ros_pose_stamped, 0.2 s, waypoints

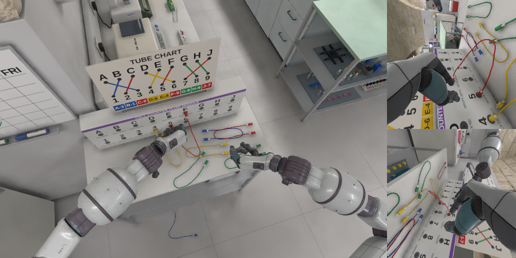R 717 -242 1089, 87 4 -50, -1 100 5, 14, tips 21 34 153, 23 82 155, 9 54 93. L 888 5 1070, 79 -3 -61, -1 100 -6, 8, tips 22 -38 153, 23 -78 155, 9 -54 93. Base. Camera 427 47 2002, 42 -13 -90, -29 -96 0
right_pose: {position: {x: 0.7172, y: -0.2423, z: 1.0888}, orientation: {x: 0.006, y: 0.865, z: 0.024, w: 0.500}}
right_gripper: {position: 0.0140}
right_thumb: {thumb_x: 0.0215, thumb_y: 0.0338, thumb_z: 0.1535}
right_index: {index_x: 0.0232, index_y: 0.0822, index_z: 0.1548}
right_middle: {middle_x: 0.0086, middle_y: 0.0543, middle_z: 0.0933}
left_pose: {position: {x: 0.8876, y: 0.0052, z: 1.0703}, orientation: {x: -0.017, y: 0.897, z: -0.024, w: 0.441}}
left_gripper: {position: 0.0077}
left_thumb: {thumb_x: 0.0215, thumb_y: -0.0379, thumb_z: 0.1533}
left_index: {index_x: 0.0234, index_y: -0.0778, index_z: 0.1552}
left_middle: {middle_x: 0.0085, middle_y: -0.0543, middle_z: 0.0926}
base: {forward: 0.0000, left: 0.0000, turn_left: 0.000}

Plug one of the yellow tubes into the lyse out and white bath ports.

right_pose: {position: {x: 0.7311, y: -0.2047, z: 1.0728}, orientation: {x: 0.005, y: 0.865, z: 0.024, w: 0.500}}
right_gripper: {position: 0.0172}
right_thumb: {thumb_x: 0.0216, thumb_y: 0.0314, thumb_z: 0.1535}
right_index: {index_x: 0.0226, index_y: 0.0843, index_z: 0.1549}
right_middle: {middle_x: 0.0085, middle_y: 0.0545, middle_z: 0.0927}
left_pose: {position: {x: 0.8867, y: 0.0203, z: 1.0764}, orientation: {x: -0.033, y: 0.911, z: -0.018, w: 0.411}}
left_thumb: {thumb_x: 0.0216, thumb_y: -0.0375, thumb_z: 0.1532}
left_index: {index_x: 0.0235, index_y: -0.0777, index_z: 0.1547}
left_middle: {middle_x: 0.0085, middle_y: -0.0543, middle_z: 0.0927}
base: {forward: -0.0002, left: 0.0000, turn_left: 0.000}
